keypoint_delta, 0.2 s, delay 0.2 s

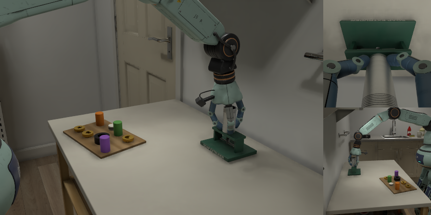R 200 375 904, 16 98 9, 3 -10 99, 31, tips 0 -21 145, 21 13 146, -21 12 146. Base. Camera 454, 0 33 95, 100 1 0

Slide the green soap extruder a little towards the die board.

R498501499500499514500501486t500505498i493496498m508496497 B500500500
